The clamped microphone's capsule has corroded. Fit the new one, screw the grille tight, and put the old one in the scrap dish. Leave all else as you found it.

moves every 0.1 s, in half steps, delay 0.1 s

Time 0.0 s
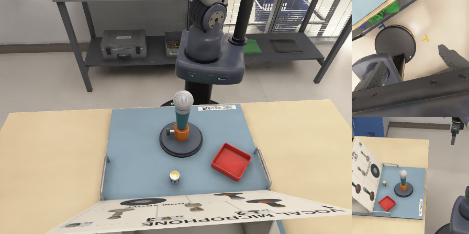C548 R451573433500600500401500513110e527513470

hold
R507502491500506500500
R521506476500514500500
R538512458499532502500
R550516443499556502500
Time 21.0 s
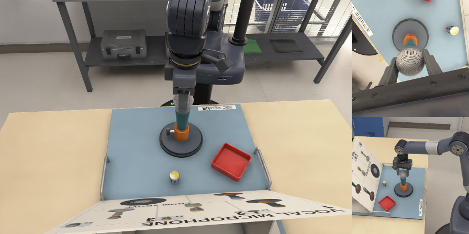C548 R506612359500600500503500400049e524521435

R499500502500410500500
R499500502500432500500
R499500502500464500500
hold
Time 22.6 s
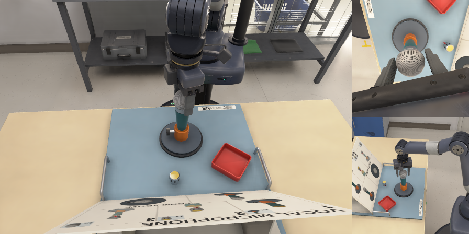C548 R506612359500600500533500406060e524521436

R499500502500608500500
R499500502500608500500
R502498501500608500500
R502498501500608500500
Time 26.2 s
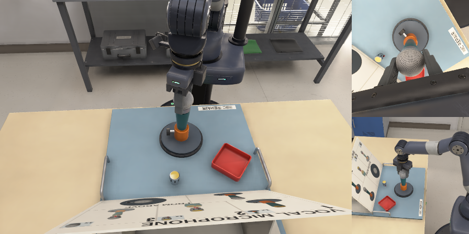C548 R506612359500600500527500596050e524521436

R499498502500390500500
R499498502500392500500
R499500502499390502500
R499500502499390502500
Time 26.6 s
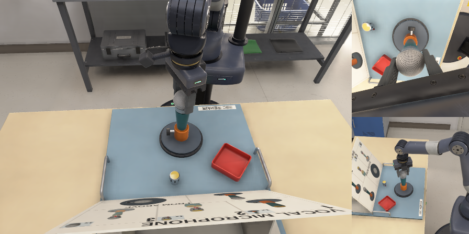C548 R506612359500600500456500590050e524521436

R499500502502388501500
R499500502502392501500
R499500502500390500500
R499500502499392502500
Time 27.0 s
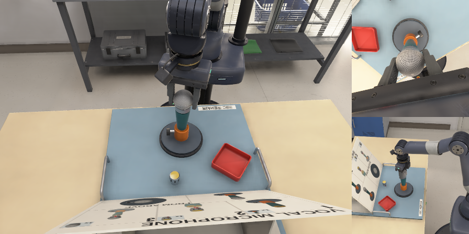C548 R506612359500600500401500517050e524521436

R499500502499394502500
R499500502500390503500
R499500502500390503500
R499500502499392502500
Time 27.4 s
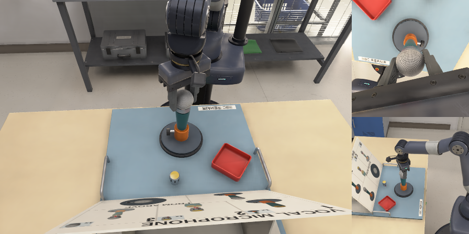C548 R506612359500600500421501438050e524521435

R499500502499392502500
R499500502499390502500
R499500502500392500500
R499500502500390500500
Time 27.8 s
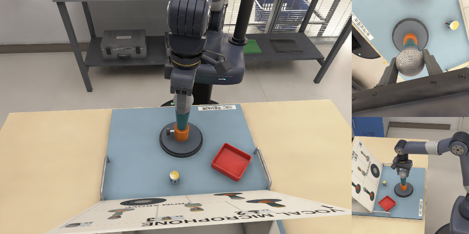C548 R506612359500600500492500400050e524521435

R499500502498400499500
R499500502500418500500
R500500503500448500500
R500500503500478500500
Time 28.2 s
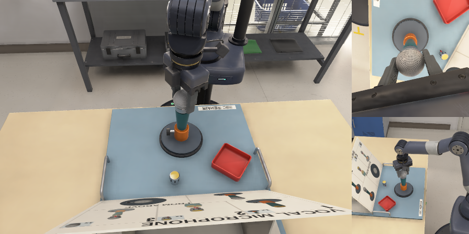C548 R506612359500600500562500422050e524521435

hold
hold
R499500502500502500514
R499500502500502500510
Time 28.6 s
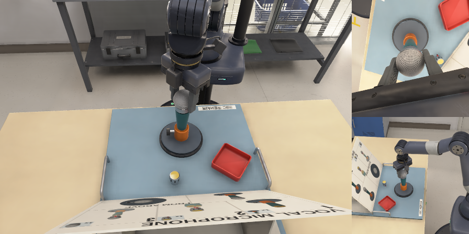C548 R506612359500600500570500428050e524521436

hold
hold
R502498501500506500500
R502498501500532500500
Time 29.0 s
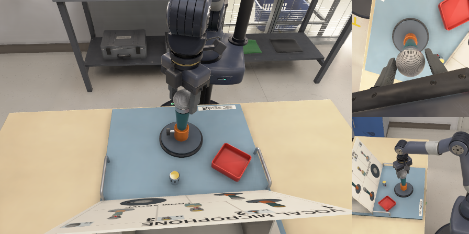C548 R506612359500600500569500428060e524521435

R499498502498560499500
R499500502498586499500
R499500502500602500500
R499500502500608500500
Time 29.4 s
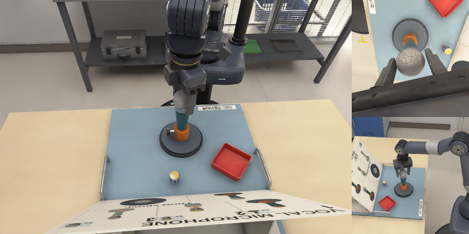C548 R506612359500600500533500406060e524521436

R499498502500610500500
R499498502500610500500
R502498501500608500500
R502500501498610499500
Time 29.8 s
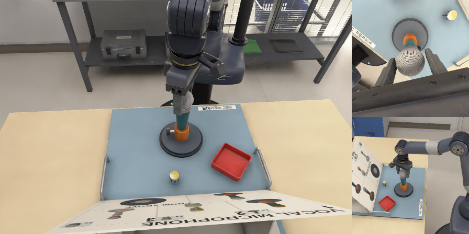C548 R506612359500600500453500412060e524521436

R499500502498608499500
R499498502500610500500
R499498502501606498500
R499500502498608499500
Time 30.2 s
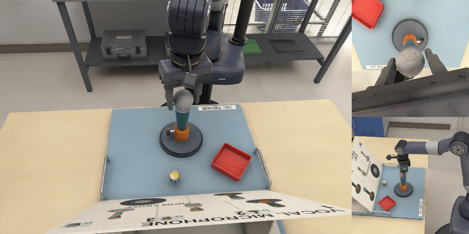C548 R506612359500600500403500476060e524521436

R499500502500610500500
R502498501500610500500
R500498500498608499500
R499498502498610499500
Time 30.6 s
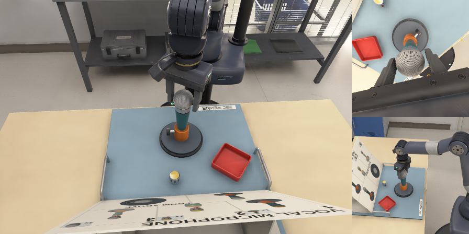C548 R506612359500600500417500556060e524521435

R499500502500610500500
R500500503500610500500
R500500503498608499500
R499498502498610499500
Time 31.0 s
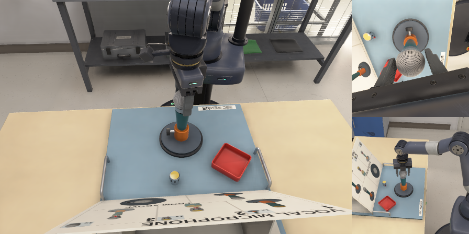C548 R506612359500600500475500597060e524521436

R499498502500610500500
R500498500500610500500
R500500500498604499500
R499500502498590499500
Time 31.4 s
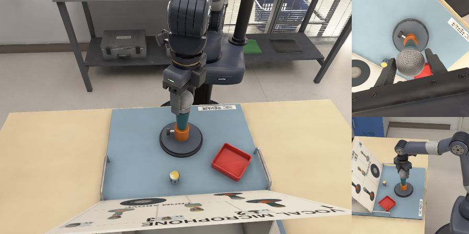C548 R506612359500600500564500577060e524521436

R500498503500570500500
R500498503500536500500
R499500502500512500500
R499500502
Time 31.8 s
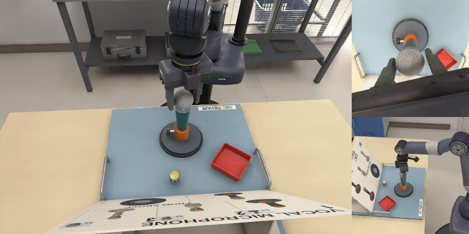C548 R507612359500600500593500536060e524521436

R499498502500500500460
R499498502500498500460
R499498502500498500460
R500500500500500500460
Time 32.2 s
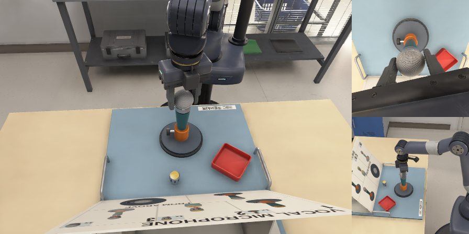C548 R506612359500600500594500535051e524521436

R500500500500494500490
R500500500500470500490
R500500500500440500490
R500500500500416500500
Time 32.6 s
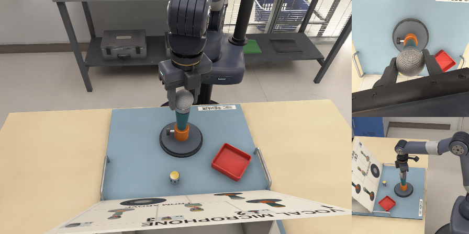C548 R506612359500600500590500544050e524521436

R499500502500398500500
R499500502500392500500
R499500502500390500500
R500500503500390500500
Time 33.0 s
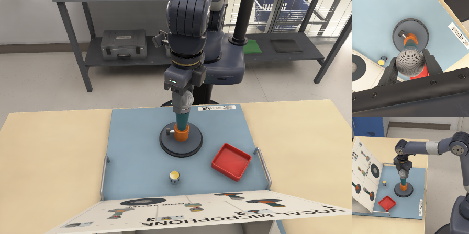C548 R506612359500600500538500593050e524521436

R500500503500392500500
R500500503500392500500
R500500503500392500500
R500500503500390500500
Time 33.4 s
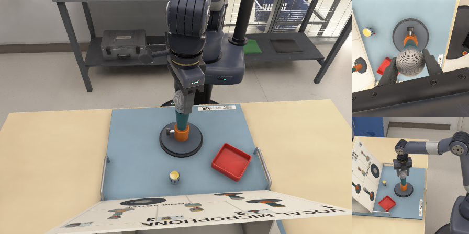C548 R506612359500600500466500594050e524521436

R500500503500390500500
R500500503500392500500
R500500503499392502500
R500500503499390502500
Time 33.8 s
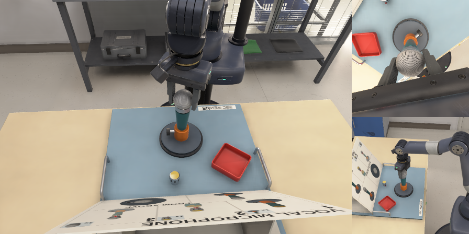C548 R506612359501600500404501529050e524521436

R499500502502390501500
R499500502500390503500
R499500502499392502500
R499500502499390502500
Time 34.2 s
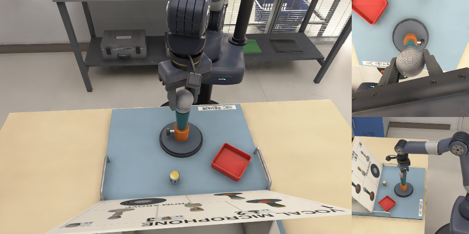C548 R507612359500600500415501448050e524521435

R499500502499390502500
R499500502499392502500
R499500502499392502500
R499500502499390502500
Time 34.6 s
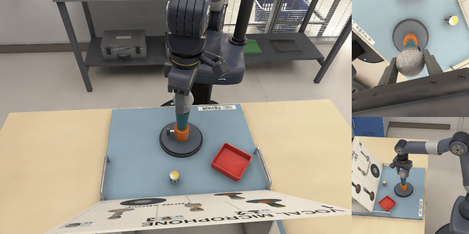C548 R507612359501600500471501404050e524521435

R499500502499396502500
R499500502500410500500
R499500502500432500500
R499496502498462499500
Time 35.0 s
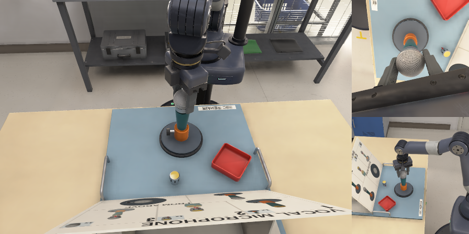C548 R506612359500600500555501416050e524521436

R499492502
R499494502500500500500
hold
R500498500
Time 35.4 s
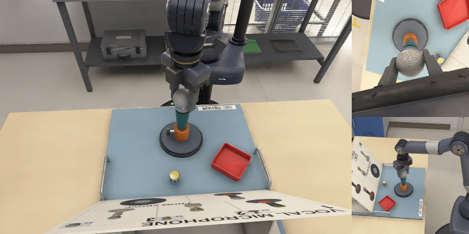C548 R506611359500600500568500427050e524521436

hold
R500496503
R500484503
R499470502
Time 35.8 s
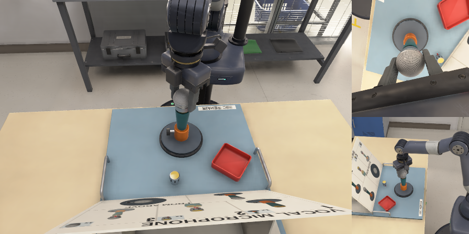C548 R506611359500600500568500427050e524521436

R499458502
R500456503
R499462502
R499472502
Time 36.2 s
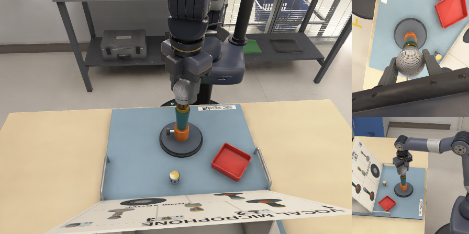C548 R506604359500600500568500426050e524520438

hold
R502496501
hold
hold
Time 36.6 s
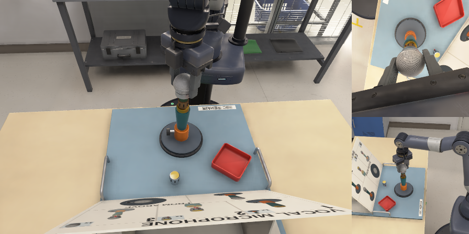C548 R506599359500600500568500426050e525520439

R484494508500504500500
R466490517500512500500
R446498527500528500500
R430514534500542500500
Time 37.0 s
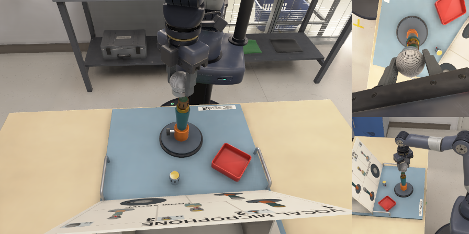C548 R503598361500600500565500424050e524519440

R428536537500552500500
R432558535500556500500
R446576527499556502500
R457586520500558503500
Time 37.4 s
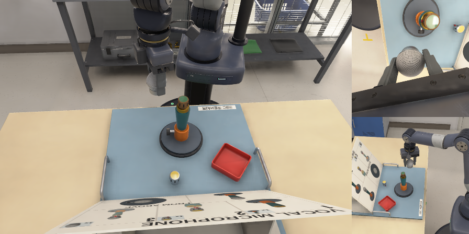C548 R490604367501600500537500407050e519520442

R468590515502556501500
R477598513500558500500
R487598507499554502500
R492590504499546502500
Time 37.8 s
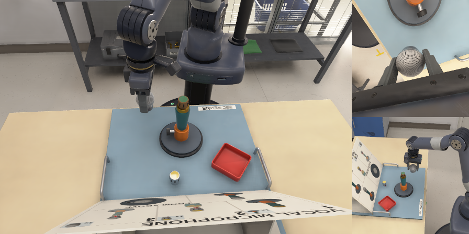C548 R481627372500600501488501401050e513523435

R495576503500530500500
R498556503498512499500
R502536501
R502520501500500500516
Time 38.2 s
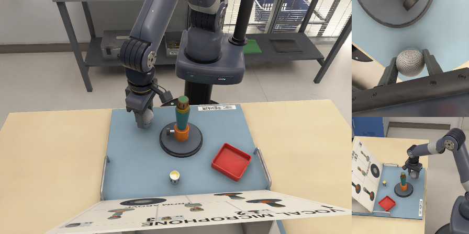C548 R479644372500600500465500406050e509528428

hold
hold
hold
hold
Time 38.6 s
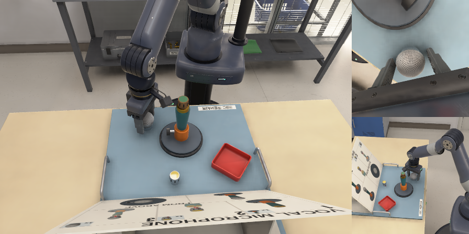C548 R479647372500600500465500406066e508530426

hold
R500478503
R502456501
R502442501500502500500
R504436498500504500484
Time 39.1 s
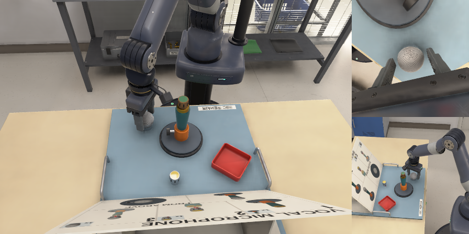C548 R479642372500600500465500406066e509528429

R516424492500516500500
R534414486500528500500
R549412480500534500500
R558416474500536500500
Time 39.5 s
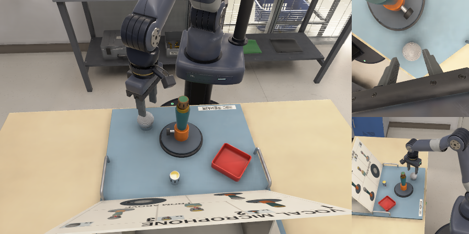C548 R482628371500600500457500410050e515523436

R563420471500536500500
R566426468498536499500
R563446471500530497500
R555466475501524498500
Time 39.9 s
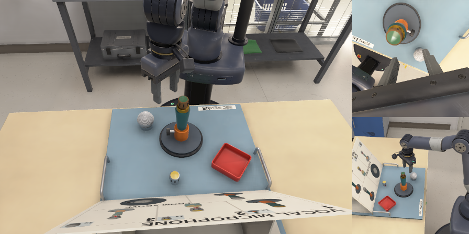C548 R497608364499600500431499427050e522520440

R539496482500516500500
R521520489498508499500
R508534496
R503538500500502500500
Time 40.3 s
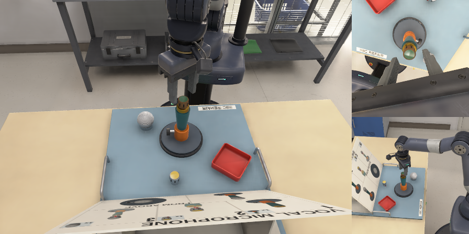C548 R506606359500600500422500437050e524520438

R500526503
R499506502
hold
hold
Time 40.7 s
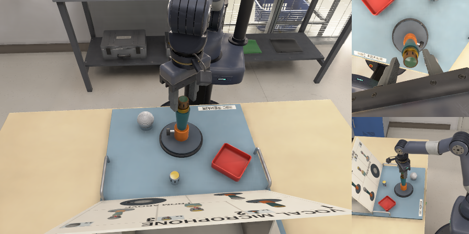C548 R506611359500600500422500438050e524521436

R499500502500500500460
R499500502500500500460
R499498502500500500460
R500498503500500500462
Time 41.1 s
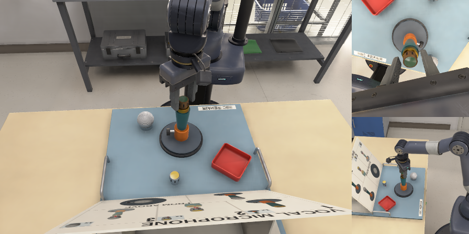C548 R506611359500600500422500438038e524521436

hold
hold
R499496502
R499480502
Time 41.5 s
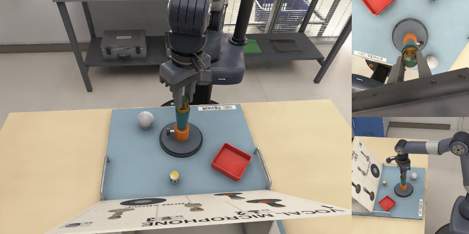C548 R506611359500600500422500438025e524521436

R500462500
R500458500
R499464502
R499478502
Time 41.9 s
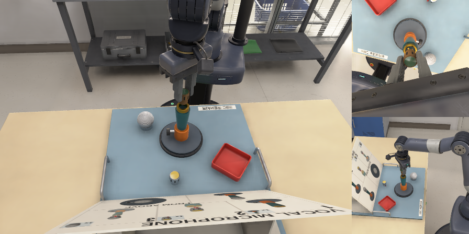C548 R506604359500600500422500438025e524520438

hold
hold
R516500492
R533502480
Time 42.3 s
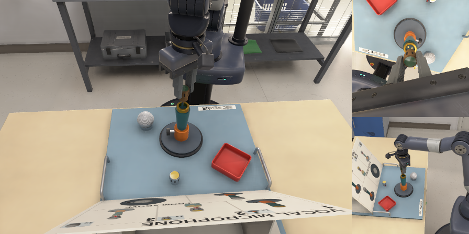C548 R507602359500600500422500438025e525520438

R553508468
R568514459
R573522455498500499500
R573532455
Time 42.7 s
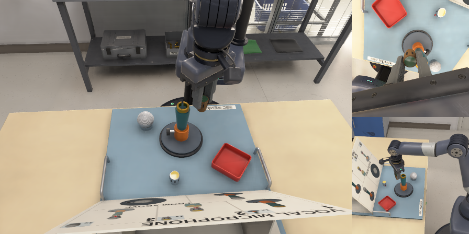C548 R519605351499600500422500438025e528522433

R570544459
R564556461
R554568466498502499500
R544576473
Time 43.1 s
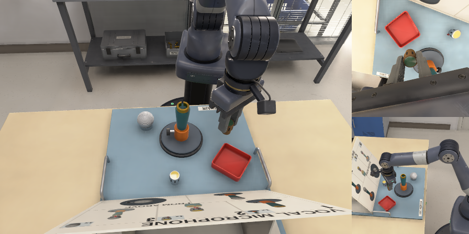C548 R533614342499600500422500438025e533528423

R531578483
R517572491
R508558496
R503538500
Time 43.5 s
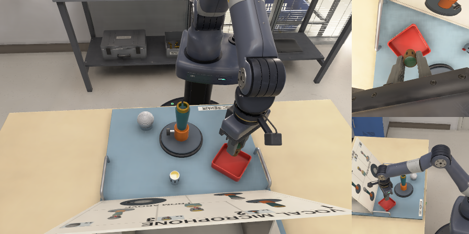C548 R540633338500600500421500439025e536535414

R499518502
hold
R498498503
hold
hold
